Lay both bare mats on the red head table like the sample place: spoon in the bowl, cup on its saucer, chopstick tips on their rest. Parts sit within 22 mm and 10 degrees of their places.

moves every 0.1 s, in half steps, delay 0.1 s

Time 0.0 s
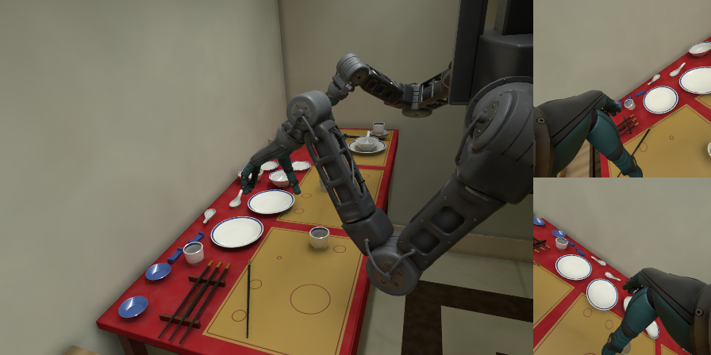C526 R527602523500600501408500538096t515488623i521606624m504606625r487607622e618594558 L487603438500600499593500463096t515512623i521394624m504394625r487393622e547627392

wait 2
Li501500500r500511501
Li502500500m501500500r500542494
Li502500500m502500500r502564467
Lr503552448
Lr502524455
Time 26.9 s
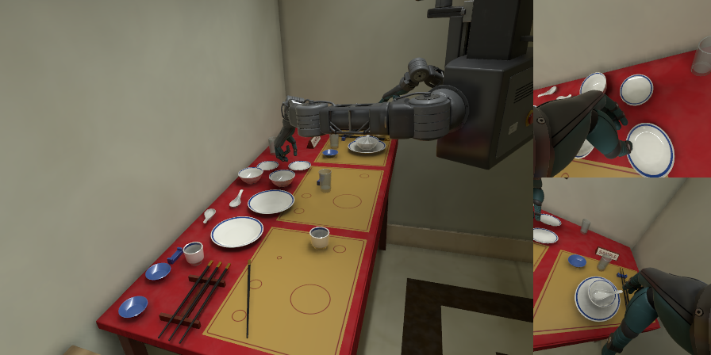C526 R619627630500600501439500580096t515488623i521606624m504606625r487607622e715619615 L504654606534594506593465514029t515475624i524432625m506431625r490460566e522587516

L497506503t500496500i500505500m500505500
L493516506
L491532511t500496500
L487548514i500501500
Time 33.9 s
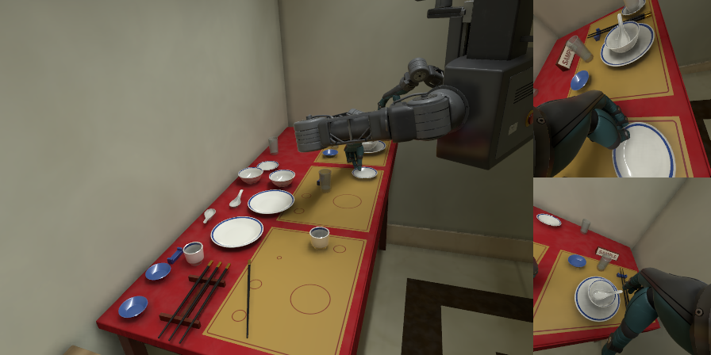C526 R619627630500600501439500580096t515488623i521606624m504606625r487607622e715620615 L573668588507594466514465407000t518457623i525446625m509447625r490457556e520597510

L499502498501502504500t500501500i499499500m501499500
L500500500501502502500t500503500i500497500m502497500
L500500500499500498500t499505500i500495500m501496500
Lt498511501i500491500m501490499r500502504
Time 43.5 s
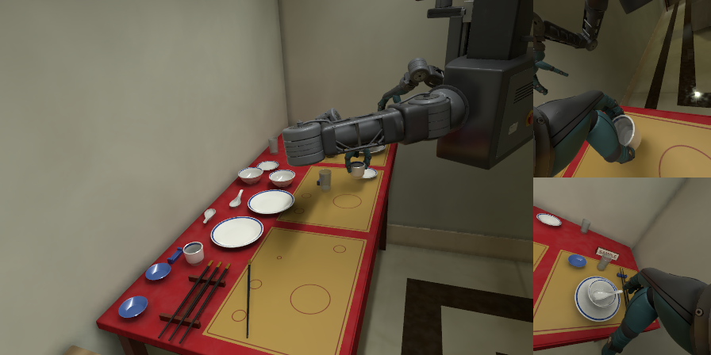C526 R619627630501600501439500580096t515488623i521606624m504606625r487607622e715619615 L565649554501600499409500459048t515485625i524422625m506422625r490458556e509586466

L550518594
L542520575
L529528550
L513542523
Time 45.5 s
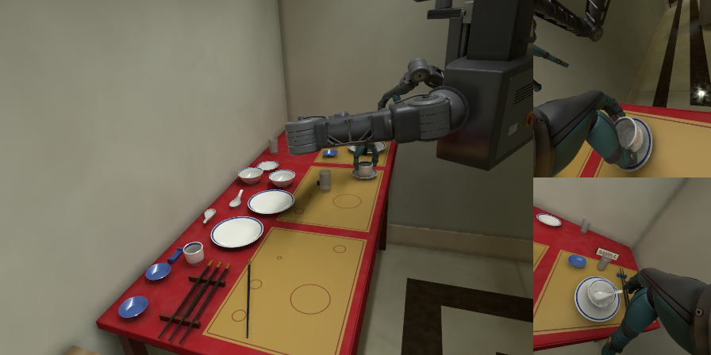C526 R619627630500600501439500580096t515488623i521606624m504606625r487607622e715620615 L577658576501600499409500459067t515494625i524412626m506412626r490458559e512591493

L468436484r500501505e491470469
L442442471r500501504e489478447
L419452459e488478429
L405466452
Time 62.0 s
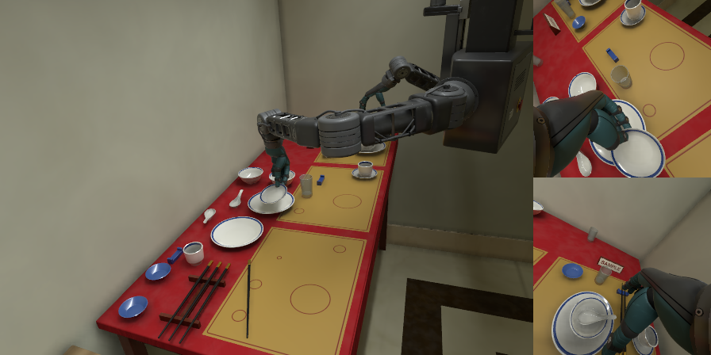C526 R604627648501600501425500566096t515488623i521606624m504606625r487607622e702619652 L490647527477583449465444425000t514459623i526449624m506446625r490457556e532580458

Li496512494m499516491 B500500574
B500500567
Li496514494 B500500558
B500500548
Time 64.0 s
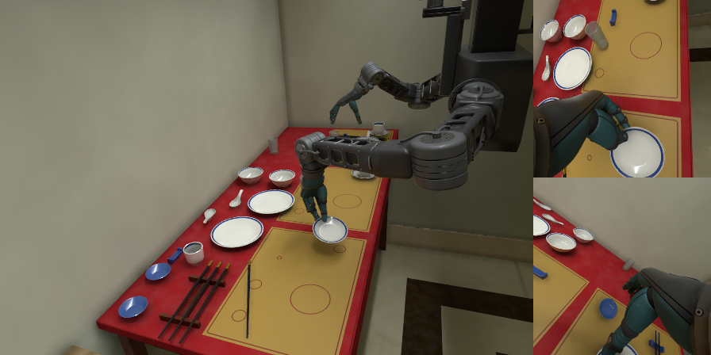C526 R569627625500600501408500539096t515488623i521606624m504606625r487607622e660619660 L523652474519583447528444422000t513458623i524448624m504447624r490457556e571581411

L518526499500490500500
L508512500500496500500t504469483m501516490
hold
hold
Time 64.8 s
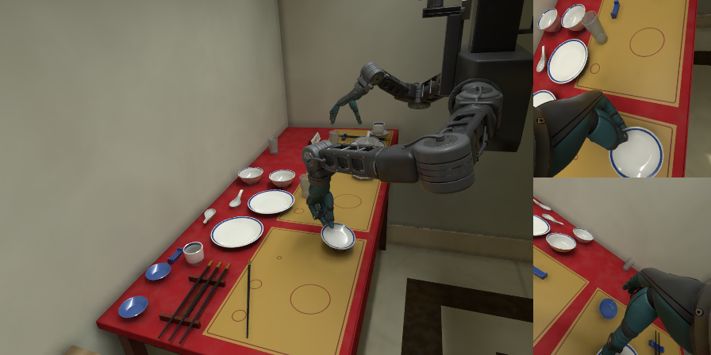C526 R569627625500600501408500539096t515488623i521606624m504606625r487607622e660619660 L526657474523583449534444424000t513459623i518447624m507448624r490457556e573583410

L502524499514500506500
L504536499524500510500
L505540496526500511500i502517492m499514492
L505538496524500510500
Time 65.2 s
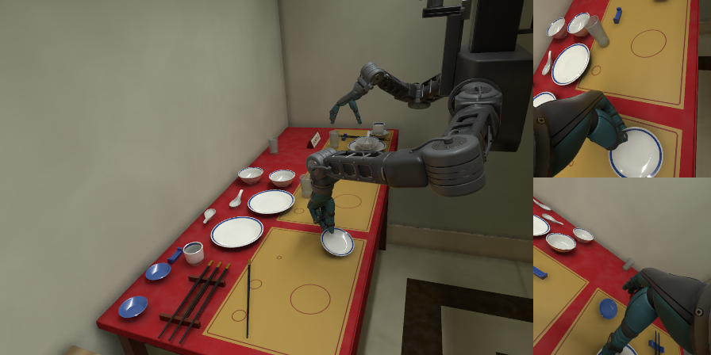C526 R569627625500600501408500539096t515488623i521606624m504606625r487607622e660619660 L527662474518589459536455418000t513459623i517446624m506448624r490457556e577583407

L501528498517500508500
L499518498509500504500t503470484i496514493m498517490
L499510498504500501500
hold
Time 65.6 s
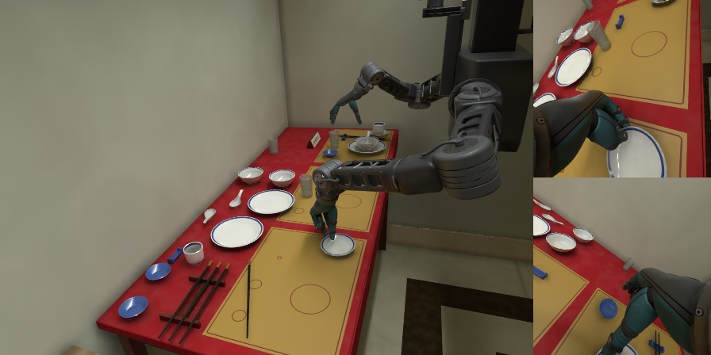C526 R569627625500600501408500539096t515488623i521606624m504606625r487607622e660619660 L527667474514594468538465414000t513457622i525447625m506445626r490457556e582583404

Lt505472485i495516492m499519489
hold
hold
L500500500501500502500t506479490i503515493m499515492
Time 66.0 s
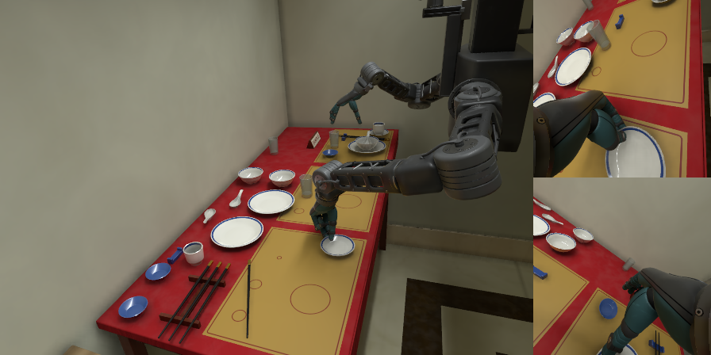C526 R569627625500600501408500539096t515488623i521606624m504606625r487607622e660619660 L527668474514594468538465414000t511457622i517445625m506446626r490457556e582583404

L501500502501500504500t502493497i503506498m500505497
L502502501501500502500t500501500i500499500m499499500
L500502500501500498500t498503500i497496500m498497500
Lt499505500i498495500m500495500
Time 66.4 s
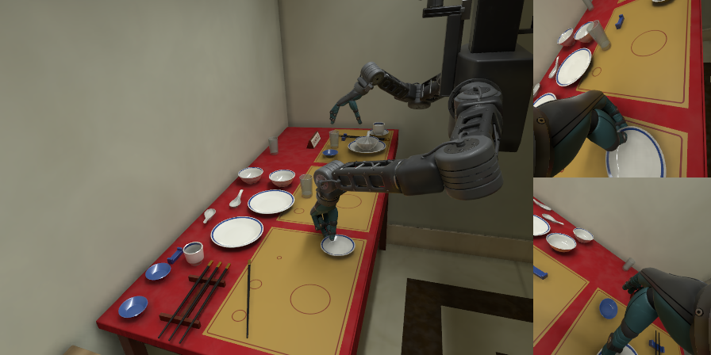C526 R569627625500600501408500539096t515488623i521606624m504606625r487607622e660619660 L527668474513594468538466414000t512458622i521444625m507444626r490457556e582583404

L498496501t502510501i500491500m499492499r500502504
L499484504t503511502i502490501m500492500r500501505
L496468507t503507502i503490501m500496500r500501505
L493444506i504500500r500501506
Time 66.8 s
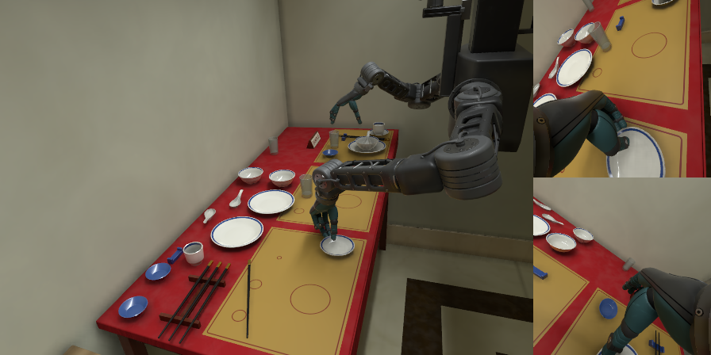C526 R569627625500600501408500539096t515488623i521606624m504606625r487607622e660619660 L527666474514594469538466414019t513469623i520435625m506436625r490458560e582583404

L494430500r500501505
L492438494m500501500r500501504
L491462492t501500500
L494482493i500501500
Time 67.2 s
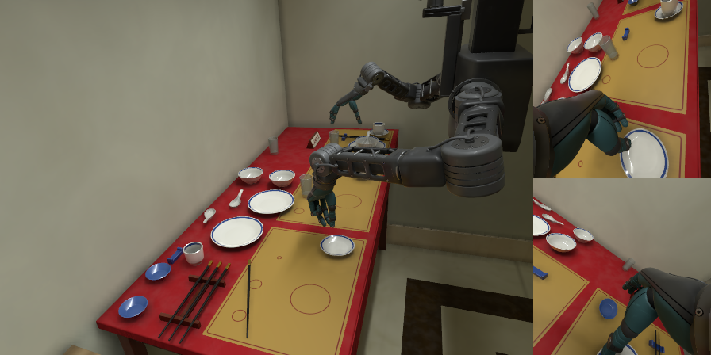C526 R569627625500600501408500539096t515488623i521606624m504606625r487607622e660619660 L525654474514594469538466414019t514470624i523436625m506436625r490459565e584582403

hold
L500500500
hold
hold
hold
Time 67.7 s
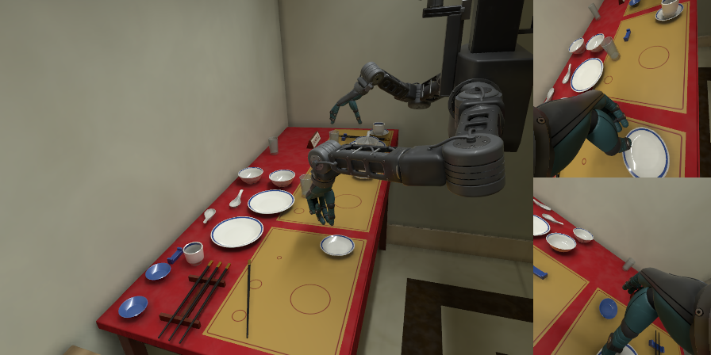C526 R569627625500600501408500539096t515488623i521606624m504606625r487607622e660619660 L525653474514594469538466414019t515470624i523437625m506437625r490460566e584582403

hold
Lt500504501i500494502m500503497
Lt499517502i498480503m499515485
Lt500531501i496468501m499518468
Lt501534499i493466497m500515459
Lt501527497i495477496m501505466
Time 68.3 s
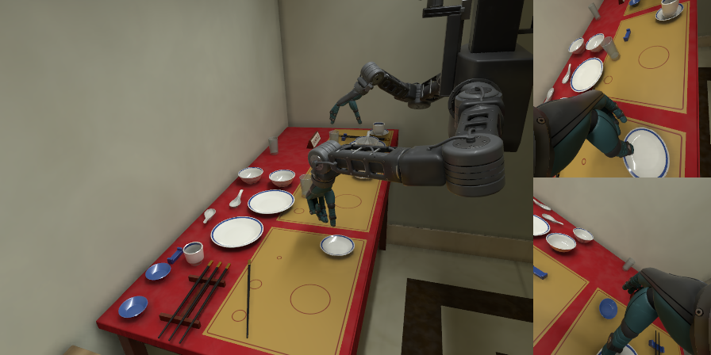C526 R569627625500600501408500539096t515488623i521606624m504606625r487607622e660619660 L525653474514594469538466414036t514485626i522417628m505451609r490460566e584582403

Li495489497m501500483
Li498497499m501500493
hold
L498500499500498500500t500491501i500505501
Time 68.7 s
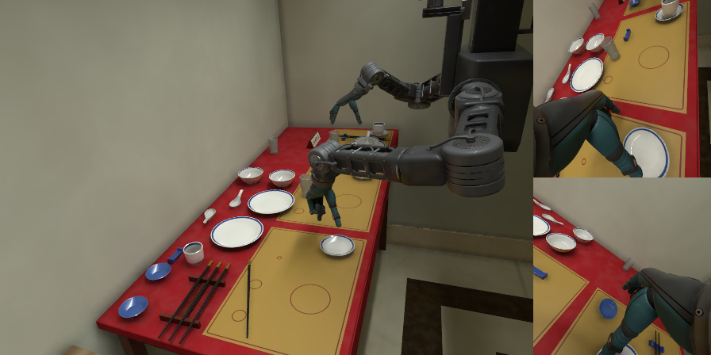C526 R569627625500600501408500539096t515488623i521606624m504606625r487607622e660619660 L525653474514594469538466414071t515511623i516395624m506456576r490460566e584582403

L487498489502492501500t500484500i500511501m500500499
L471494477505484503500t500485499i500512501
L449490459507470504500t500489493i500509499
L430488443510458507500t500489486i500510490
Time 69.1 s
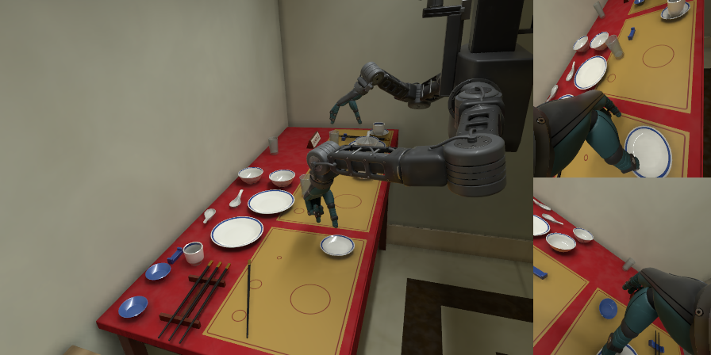C526 R569627625500600501408500539096t515488623i521606624m504606625r487607622e660619660 L522652472515594471543467416051t516497624i515406626m506457574r490460566e584582403

L414488431511448509500t500490485i500512484
L406490425512444511500t501488489i501511484
L403492422512442513500t501488495i501510491
L405496421511442516500i501510497
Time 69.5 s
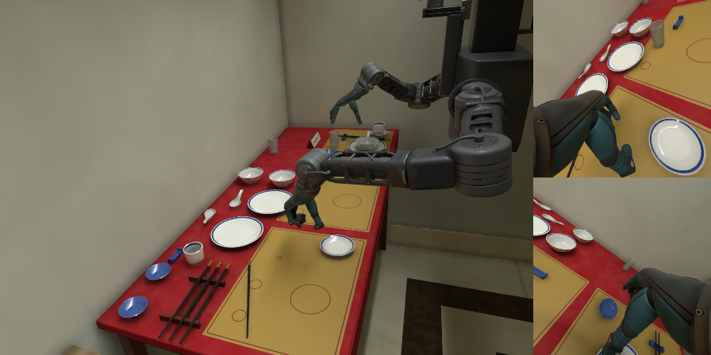C526 R569627625500600501408500539096t515488623i521606624m504606625r487607622e660619660 L506650459518597484569476432031t516484609i516421611m506457574r490460566e586581402

L407504423509442516500t501491499i501511499
L409512428507444517500t501493500i501505500
L409524430504444515500i501505500
L412532432502446516500t499504499i500503499
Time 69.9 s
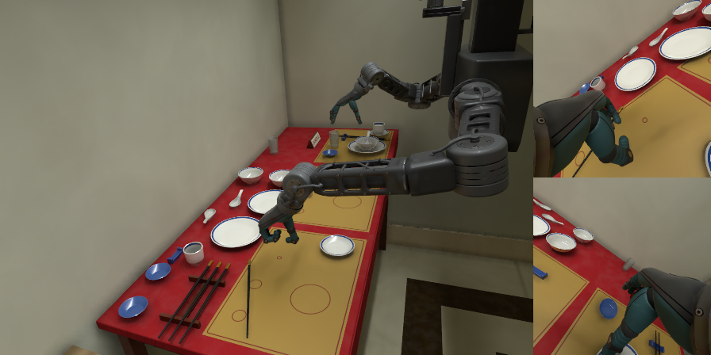C526 R569627625500600501408500539096t515488623i521606624m504606625r487607622e660619660 L487651444512599496592488464013t517472607i517433608m506457574r490460566e584582403

L422538439500452515500t500499497i502510496m500500498r500500498e464506521
L436536450500460515500t500500499i500502500m499500500r500500501e466506520
L455526467499472511500m500500501r500500501e473504516
L471518479500484506500t500498500i500501501m500500501r500500501e482504511
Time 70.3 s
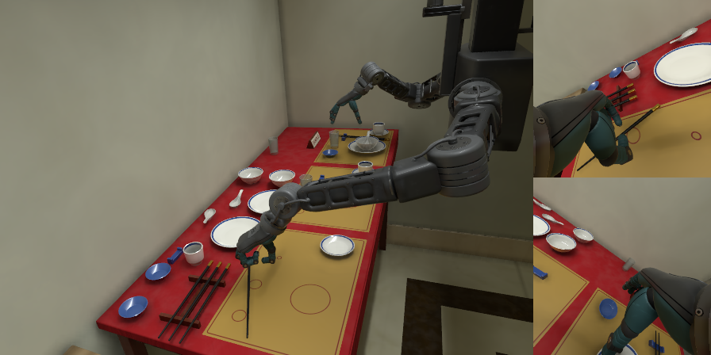C526 R569627625500600501408500539096t515488623i521606624m504606625r487607622e660619660 L471657432503600500600497496008t517471605i519439606m506457573r490460565e578583407

L487508491499492504500t500499501i500499501
hold
hold
hold
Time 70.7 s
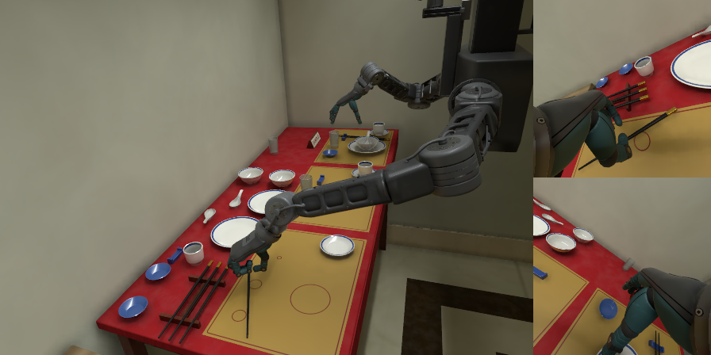C526 R569627625500600501408500539096t515488623i521606624m504606625r487607622e660619660 L468659429499600500600501504008t517469606i518437608m506457574r490460566e575584408

hold
L495510495
L490522493
L487542491
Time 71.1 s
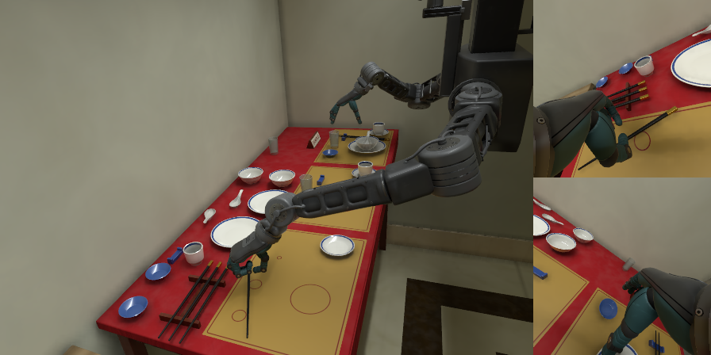C526 R569627625500600501408500539096t515488623i521606624m504606625r487607622e660619660 L467661429499600500600501504008t517470606i518437608m506457574r490460566e575584409

L487552491
L492554494
L495544497
L499530498500500500500
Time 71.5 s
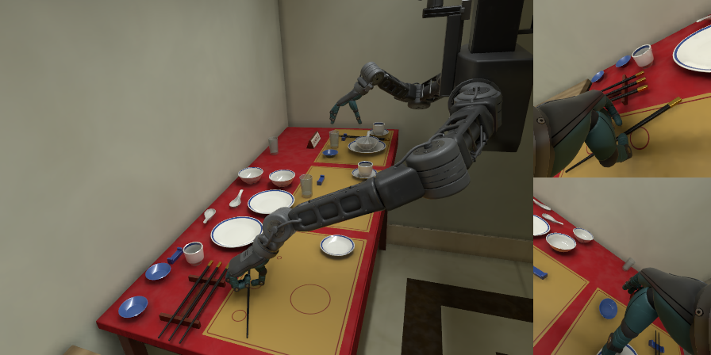C526 R569627625500600501408500539096t515488623i521606624m504606625r487607622e660619660 L465669427500600500600500504008t517470606i518437608m506457574r490460566e571586412

L500518500
hold
Li499499500
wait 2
Lt500495500i500504501
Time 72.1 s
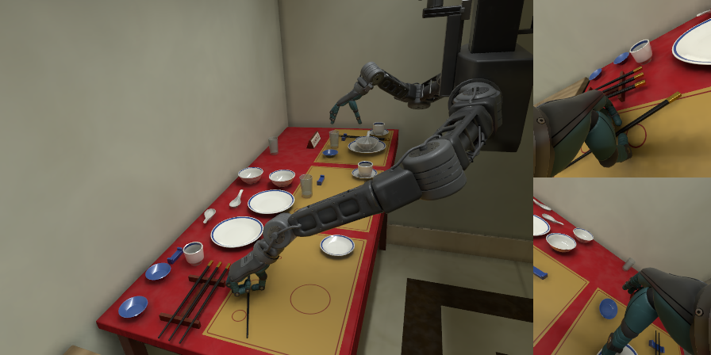C526 R569627625500600501408500539096t515488623i521606624m504606625r487607622e660619660 L465673427499600500600501504008t517470606i518437607m506457574r490460566e570587413

hold
hold
Li500505500
Lt500499500i500505500
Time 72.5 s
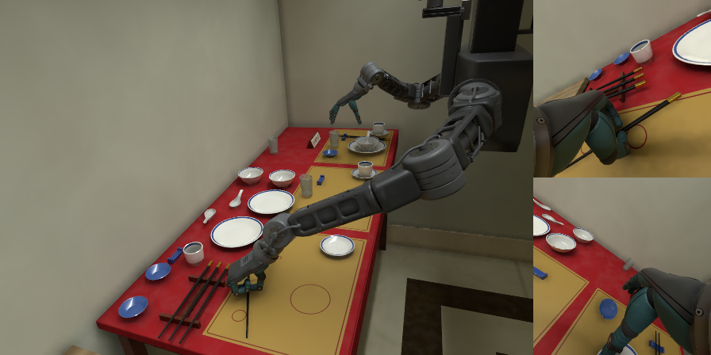C526 R568627625500600501408500539096t515488623i521606624m504606625r487607622e660619660 L464673427499600500600501504002t517465606i518441608m506457574r490460566e570587413

Lt500503500
Lt500504500i500505500
hold
Lt500499500i500501500
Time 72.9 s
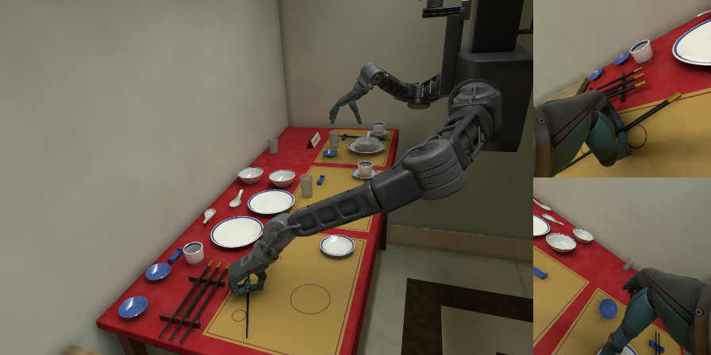C526 R568627625500600501408500539096t515488623i521606624m504606625r487607622e660619660 L464673427499600500600501504001t517467606i519446608m506457574r490460566e570587413

Lt501496499i501501499m500500498r500500499
Lt501495499i501502499m500500497r500500497
Li500502499m500500497
L502498499t500497499i500502499m500500497r500500497
